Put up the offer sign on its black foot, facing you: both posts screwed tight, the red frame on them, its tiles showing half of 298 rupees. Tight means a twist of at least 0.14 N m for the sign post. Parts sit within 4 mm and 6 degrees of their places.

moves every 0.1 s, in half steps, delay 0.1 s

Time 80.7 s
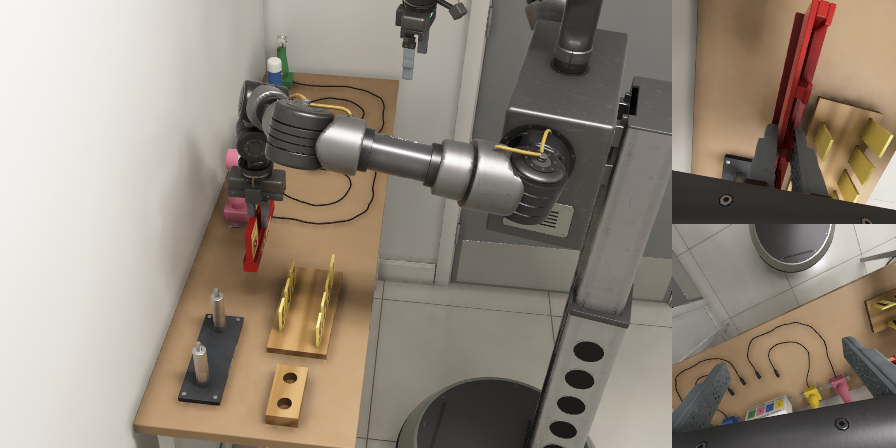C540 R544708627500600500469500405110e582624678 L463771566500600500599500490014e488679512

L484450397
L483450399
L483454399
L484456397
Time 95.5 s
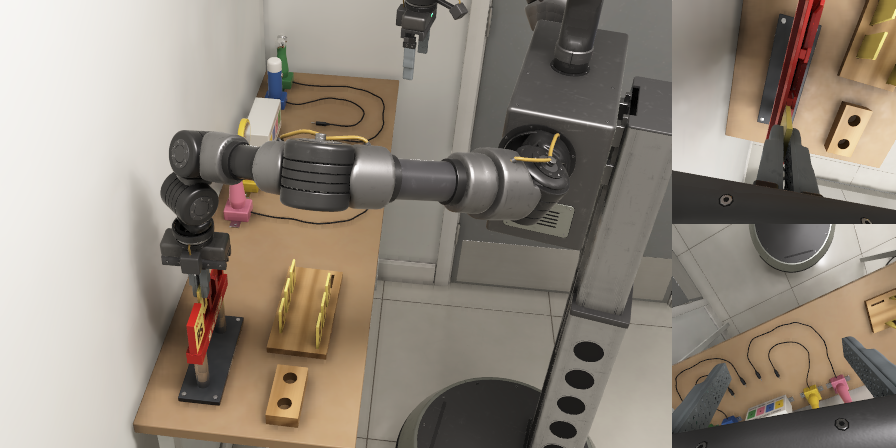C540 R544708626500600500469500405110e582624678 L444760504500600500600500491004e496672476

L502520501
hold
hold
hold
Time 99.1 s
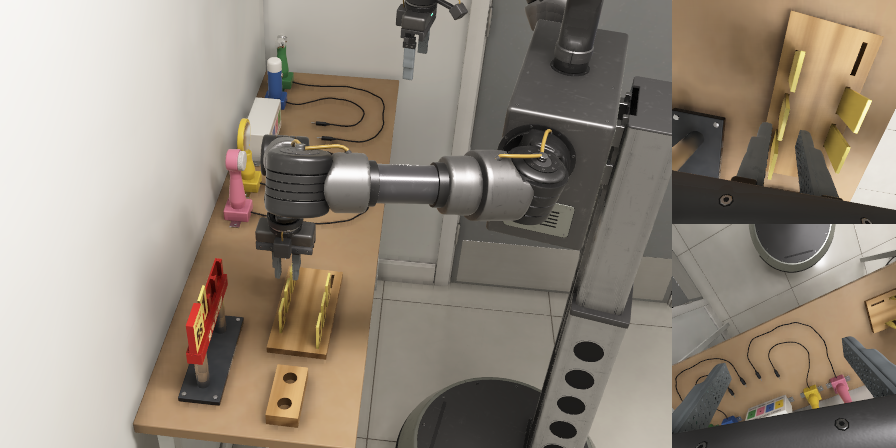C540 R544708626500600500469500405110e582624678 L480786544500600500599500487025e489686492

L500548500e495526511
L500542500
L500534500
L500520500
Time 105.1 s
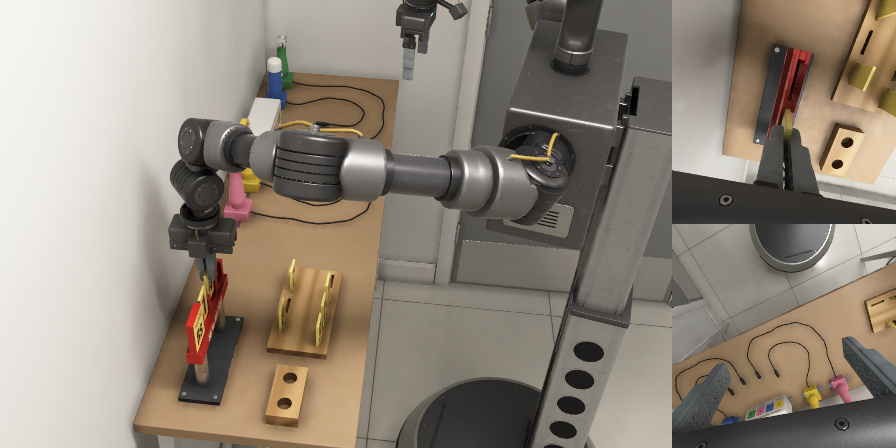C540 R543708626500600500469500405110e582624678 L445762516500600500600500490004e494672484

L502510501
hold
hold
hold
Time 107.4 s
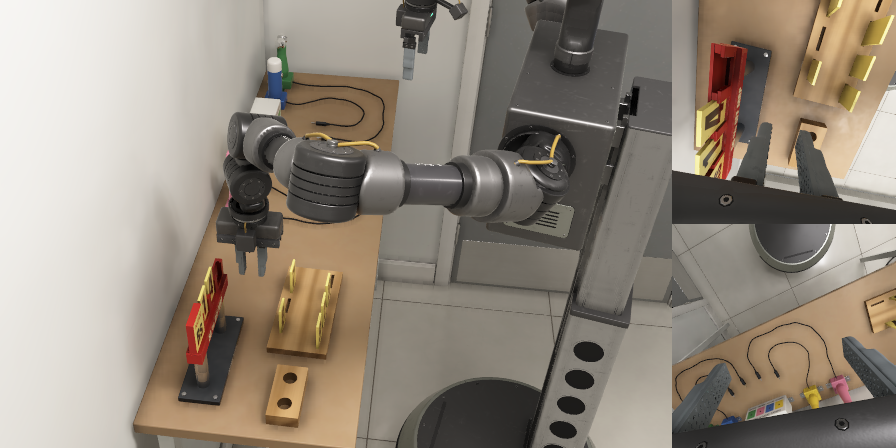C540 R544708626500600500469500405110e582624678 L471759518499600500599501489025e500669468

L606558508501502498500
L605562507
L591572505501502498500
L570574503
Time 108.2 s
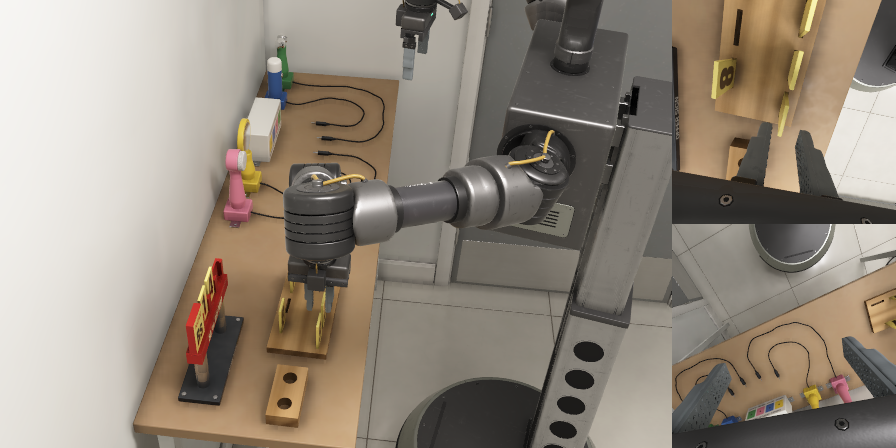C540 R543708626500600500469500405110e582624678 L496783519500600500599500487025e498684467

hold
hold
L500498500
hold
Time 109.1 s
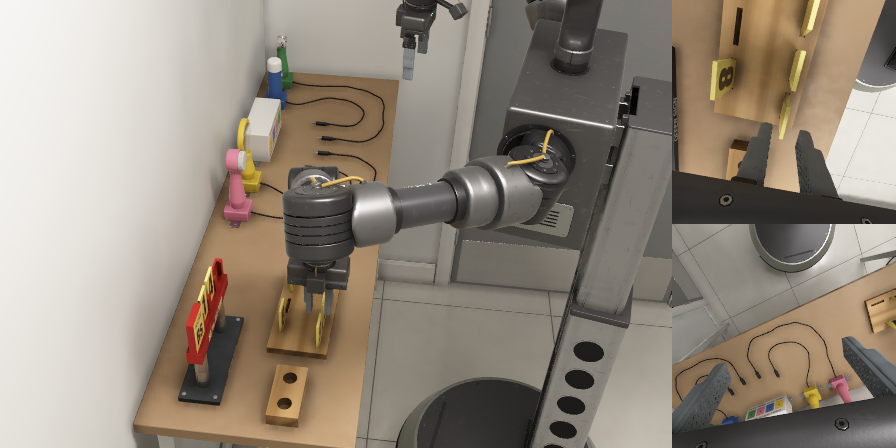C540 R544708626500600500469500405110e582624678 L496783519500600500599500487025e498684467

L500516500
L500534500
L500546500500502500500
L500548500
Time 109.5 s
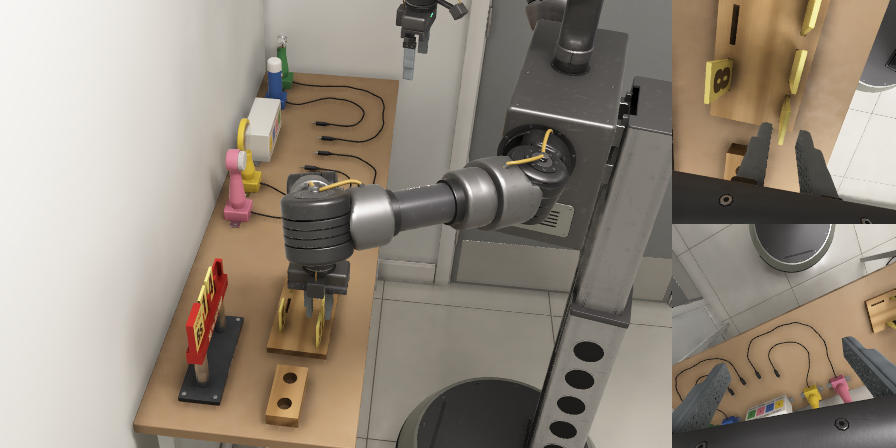C540 R544708626500600500469500405110e582624678 L496789519500600500599500487025e497688468

L500542500e497544501
Re502500501 L500534500e500542494
L500520500e502532494
Le501512498
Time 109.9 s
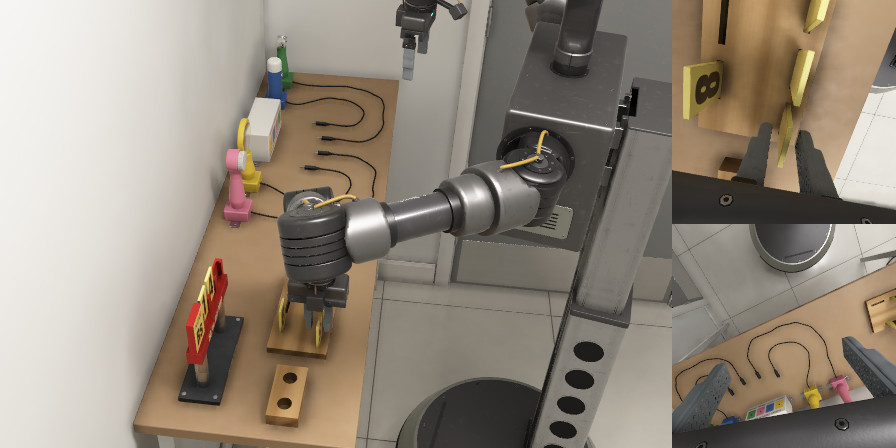C540 R543708626500600500469500405110e582624677 L496795519500600500599500486025e496695467

hold
L499498502500500500475
hold
hold
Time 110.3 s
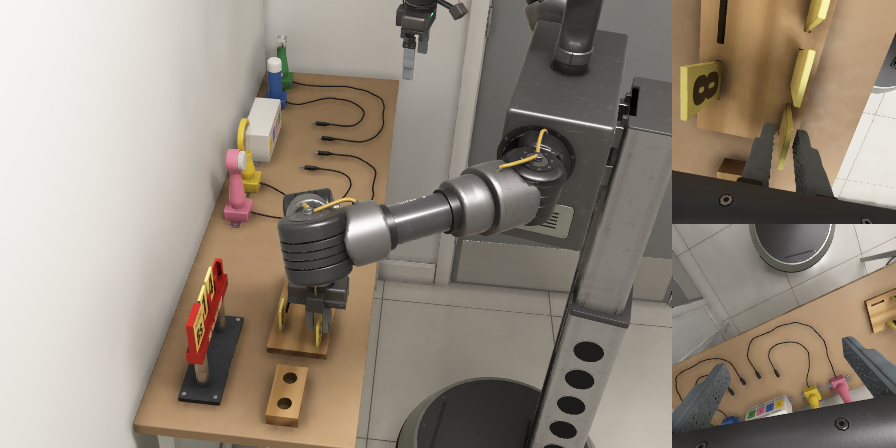C540 R544708626500600500469500405110e582624677 L496796519500600500599500486006e496696467

hold
hold
hold
L500476500
L497450501
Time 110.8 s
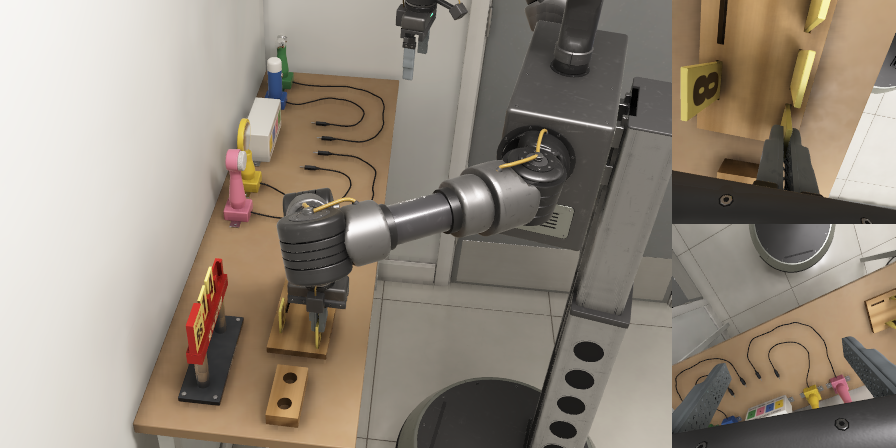C540 R544708626500600500469500405110e582624677 L496795519500600500599500486004e496695467

L482424505
L462412507
L443404509500498500500e507430504
L431404512e505434510
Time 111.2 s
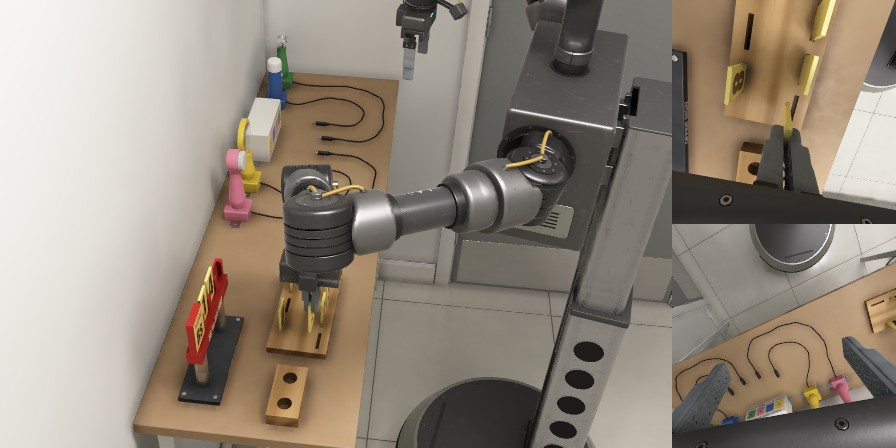C540 R544708626500600500469500405110e582624677 L490778521500600500599500487004e498684466

L424406514500498500500e503438518
L424410514e503432530
L422410516e503430537
L420410515499498502500e502438542
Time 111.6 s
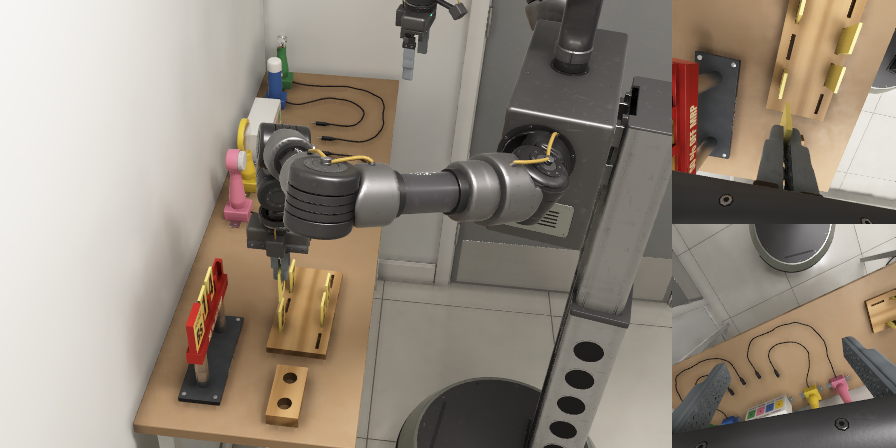C540 R544708626500600500469500405110e582624677 L475760523500600500599500488004e499671471

L417412516e501440551
L416416516500498500500e503436559
L416420516500498500500
L417426516
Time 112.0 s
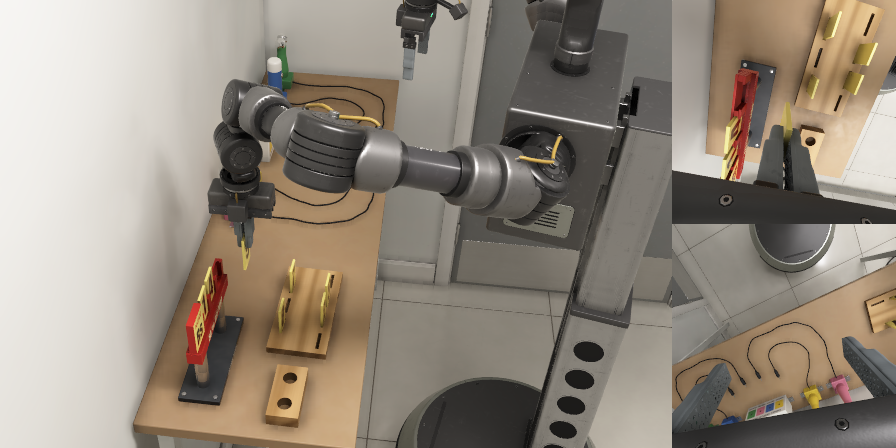C540 R544708626500600500469500405110e582624677 L458743526501600500599499489004e499659482

L429448514
L445476510
L467510504
L487532500
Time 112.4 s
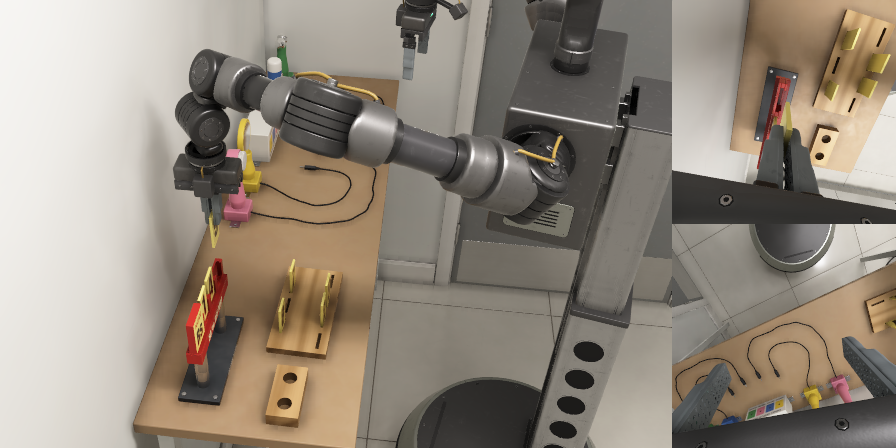C540 R544708627500600500469500405110e582624677 L447737529500600500599500489004e497657493

L497532497
L501520498
L502508501
L501504503
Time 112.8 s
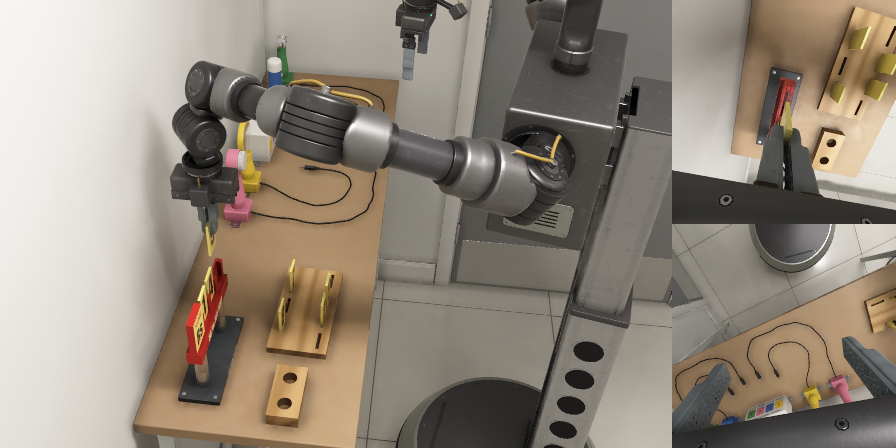C540 R544708626500600500469500405110e582624678 L446741528500600500599500490004e496660493

hold
hold
hold
hold
hold
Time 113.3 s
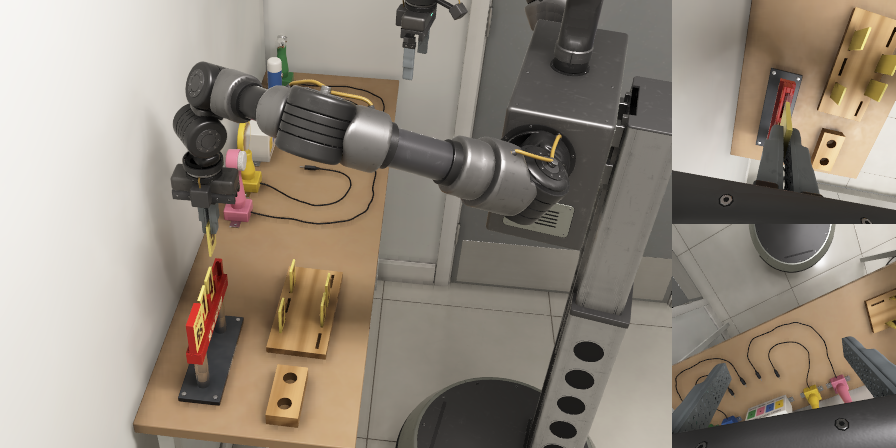C540 R544708626500600500469500405110e582624678 L446742529500600500599500490004e496660493

L503500499
hold
hold
hold
L502518501500498500500
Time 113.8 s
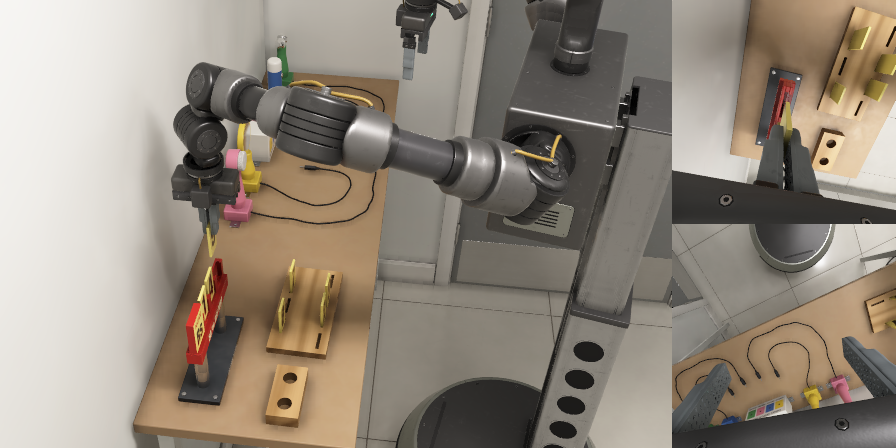C540 R544708626500600500469500405110e582624678 L446742528500600500599500490004e496660492

L502538501
L502548501
L500544500
L500536500
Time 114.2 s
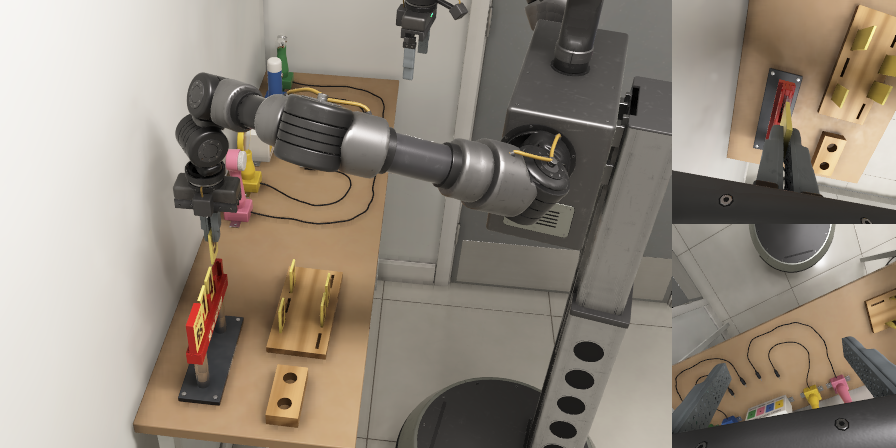C540 R544708626500600500469500405110e582624678 L447749529500600500600500490004e494665492

L502526501
L502518501
L502514501
L500510500
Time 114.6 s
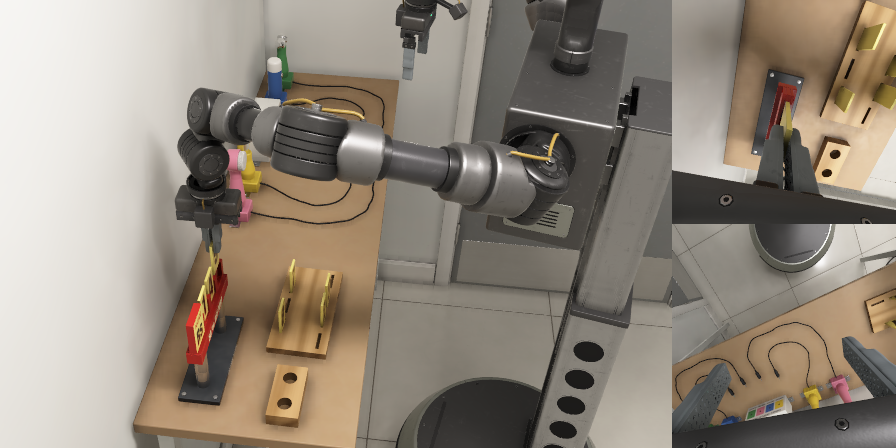C540 R544708626500600500469500405110e582624678 L447753529500600500600500490004e493667491

hold
hold
hold
hold
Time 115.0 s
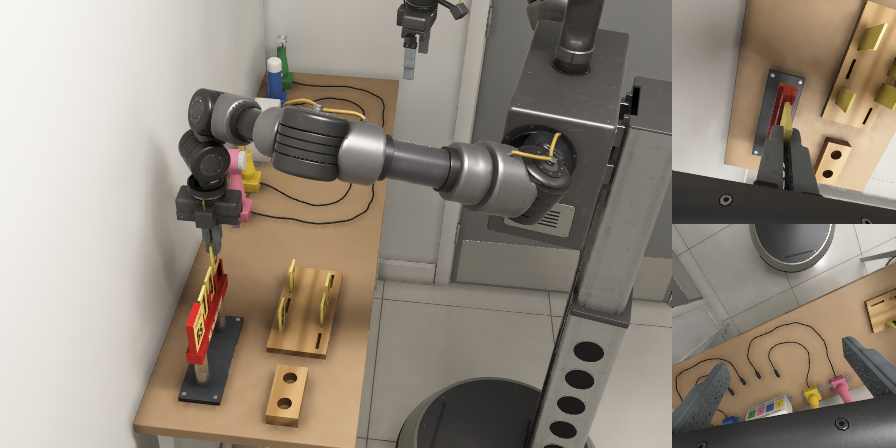C540 R544708626500600500469500405110e582624678 L447754529499600500600501490004e493667491

hold
hold
L504484501
L502472501
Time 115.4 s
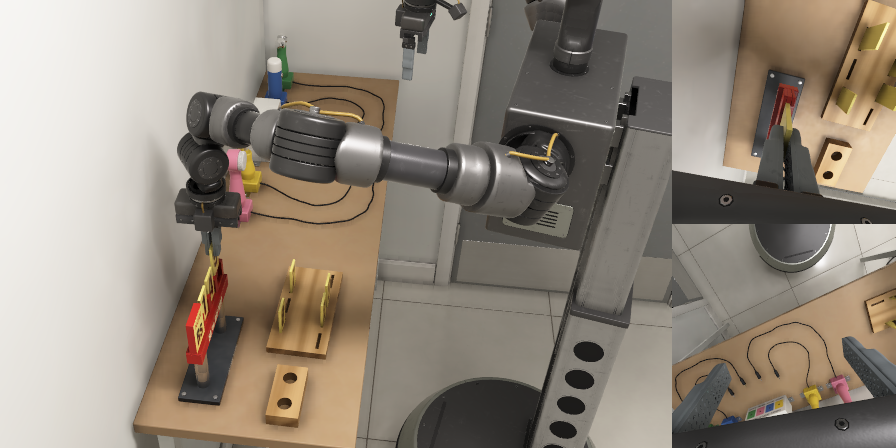C540 R543708626500600500469500405110e582624678 L447755529500600500600500490004e493667491

L502468501
L500476500
L500490500
L500500500
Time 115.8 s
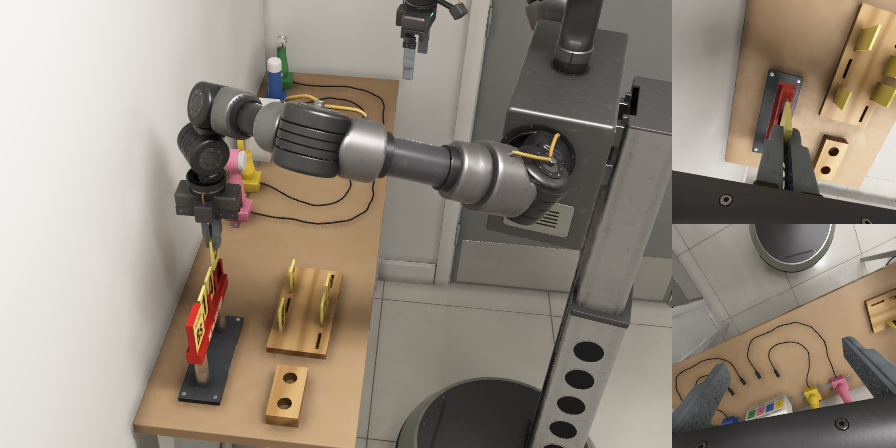C540 R544708626500600500469500405110e582624678 L447750529500600500600500490004e494665491

hold
hold
hold
L501508498
L499516497
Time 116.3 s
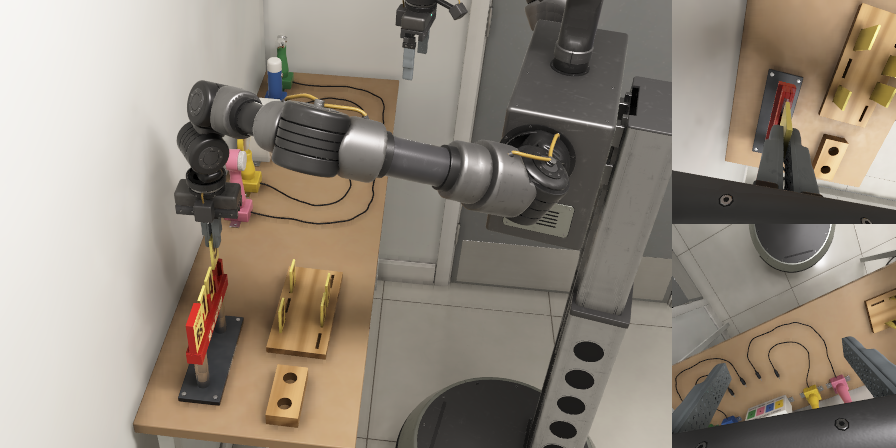C540 R544708626500600500469500405110e582624678 L447750529500600500600500490004e494665491

L499520497
L498516499
L500514500
L502512501
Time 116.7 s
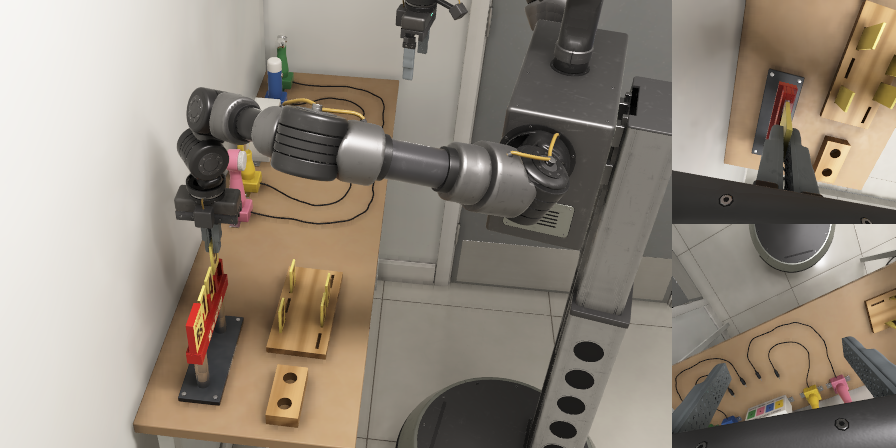C540 R543708626500600500469500405110e582624678 L447754528500600500600500490004e493667491

hold
hold
L500500500
hold
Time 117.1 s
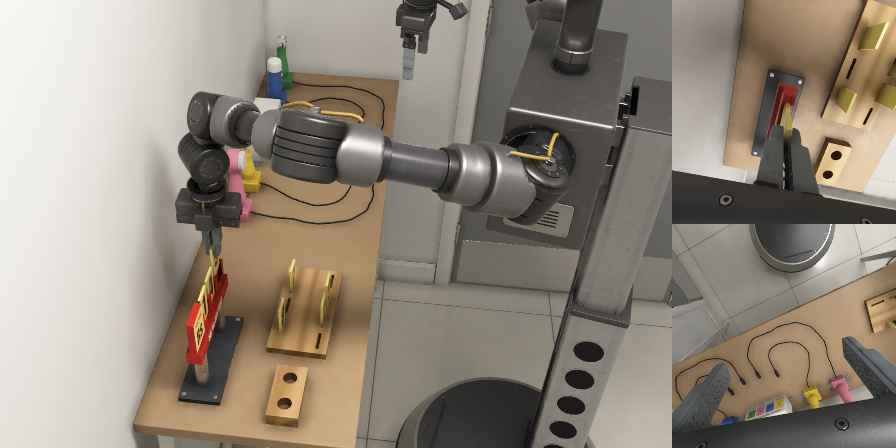C540 R544708626500600500469500405110e582624678 L447755528500600500600500490004e493668491

hold
hold
L502512501
L502526501
L500536500
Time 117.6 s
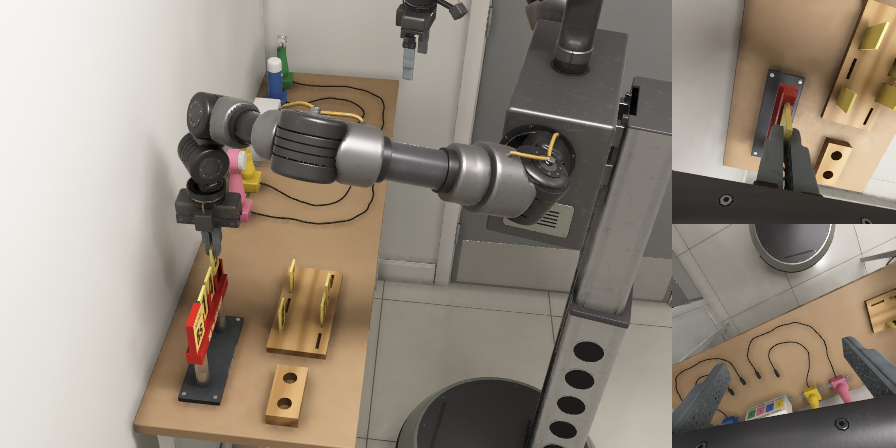C540 R544708626500600500469500405110e582624678 L447756528500600500600500490004e493669491

L500536500
L500530500498500499500
L500520500
hold
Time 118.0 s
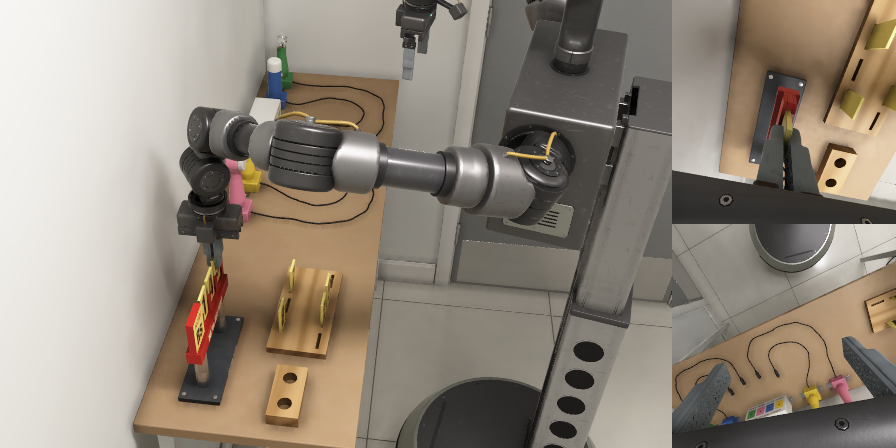C540 R543708626500600500469500405110e582624678 L447763528500600500600500490004e491673492

hold
hold
hold
L501502498500500500518
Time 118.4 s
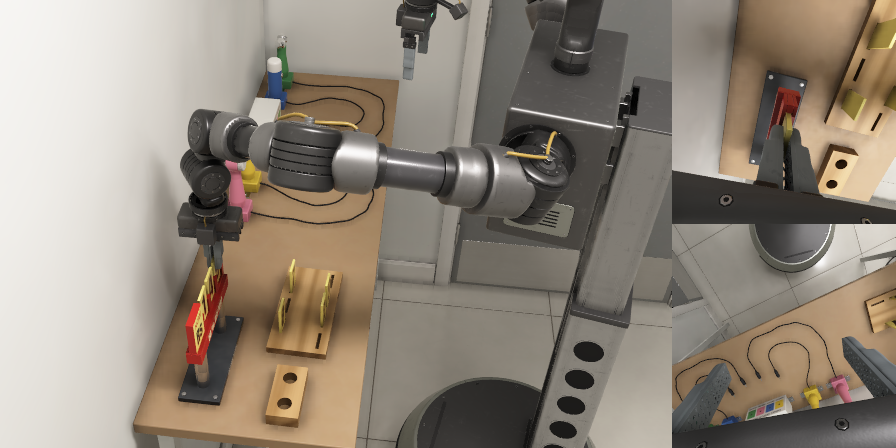C540 R544708626500600500469500405110e582624678 L447763528500600500600500490004e491673492

hold
hold
hold
hold
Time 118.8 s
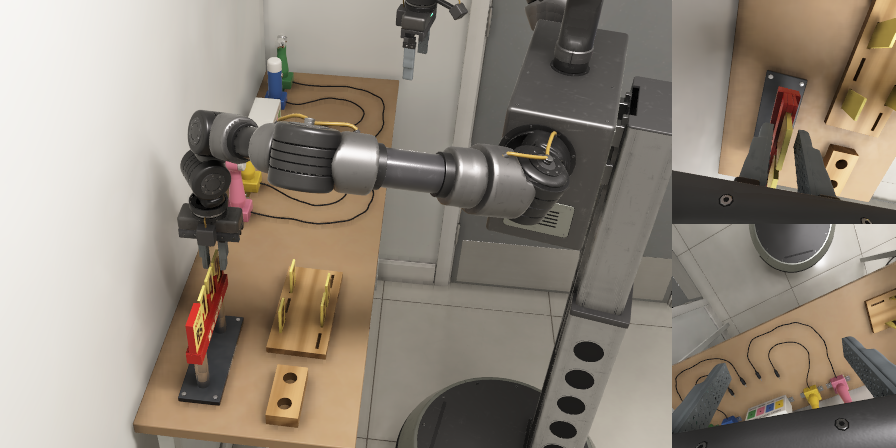C540 R544708626500600500469500405110e582624678 L447764528500600499600500490022e491673491

hold
hold
hold
hold
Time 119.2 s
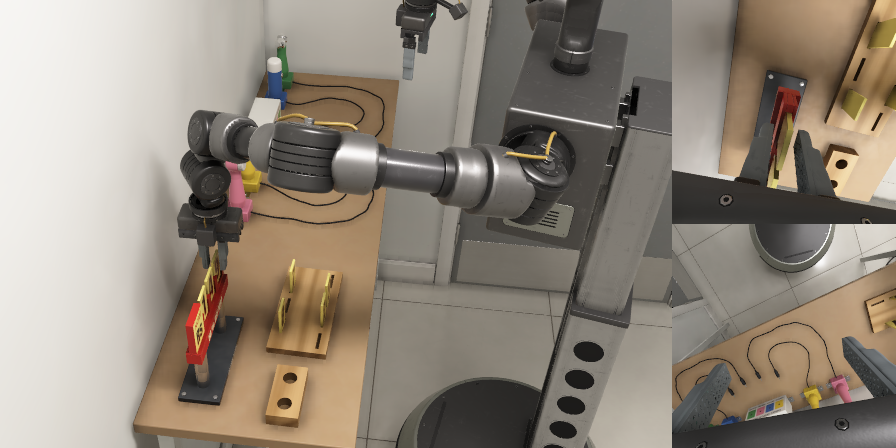C540 R544708626500600500469500405110e582624678 L447764528500600499600500490022e491673491

hold
hold
L502480501
L502460501
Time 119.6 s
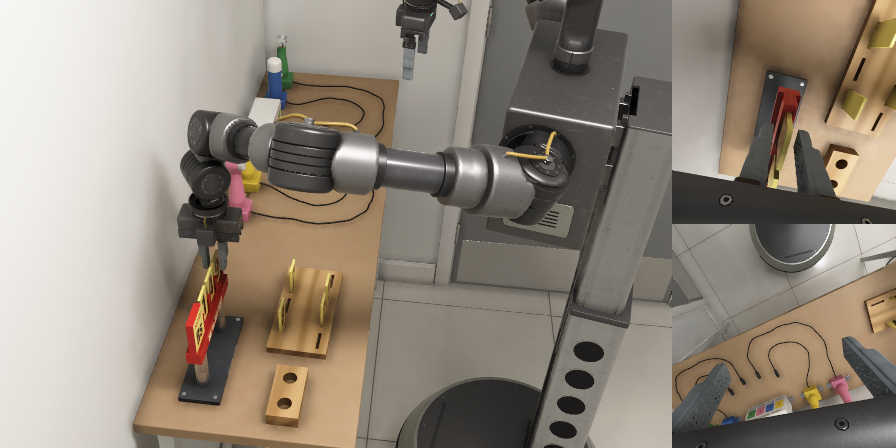C540 R543708626500600500469500405110e582624678 L447763528500600499600500490022e492672491

L503444503
L511442504
L537448509
L563458513e522460469
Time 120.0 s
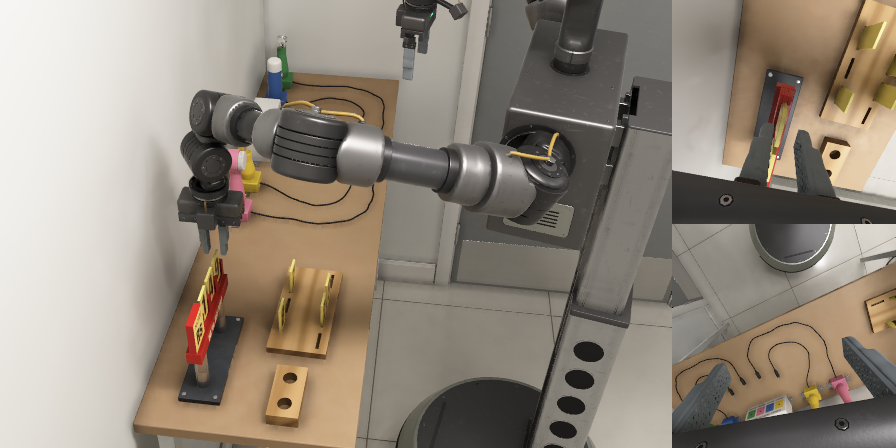C540 R544708627500600500469500405110e582624678 L450752529500600499600500490022e494666490

L585470518e522468463
L597478519e520476462
L600484521
L597490519
